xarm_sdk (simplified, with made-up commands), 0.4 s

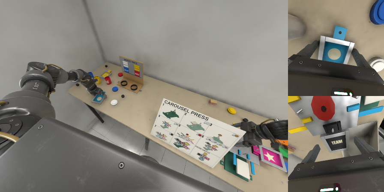R 470 -417 120, 5 34 -94, -99 15 0, 110. L 510 611 16, 17 2 -98, 8 -100 0, 110. Base. Head 20 52. Camera 121 26 729, 58 21 -78, 34 -94 0
right.set_servo_cartesian([470.4, -417.4, 120.4, 179.9, 20.3, -98.6])
right.set_gripper_position(850)
left.set_servo_cartesian([510.2, 611.1, 16.0, -179.8, -10.0, 4.5])
left.set_gripper_position(850)
base.move(0.0, 0.0, 0.0)
head.move(20.1, 51.7)

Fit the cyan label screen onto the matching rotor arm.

right.set_servo_cartesian([470.6, -417.4, 120.3, 179.8, 20.3, -98.6])
left.set_servo_cartesian([510.5, 611.0, 17.5, -179.8, -10.0, 4.5])
left.set_gripper_position(692)
head.move(19.9, 51.7)
